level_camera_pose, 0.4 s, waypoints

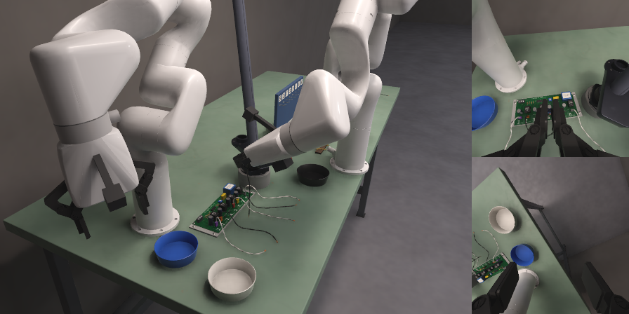R -202 367 486, 13 99 -3, -85 9 -52, 89. L 20 425 798, -67 57 47, 58 1 81, 7. Camera 594, 0 47 89, 100 0 0
R449592371513599497415509448089 L505606450433557547558501581007

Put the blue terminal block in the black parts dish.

L523593457445559559573501568000
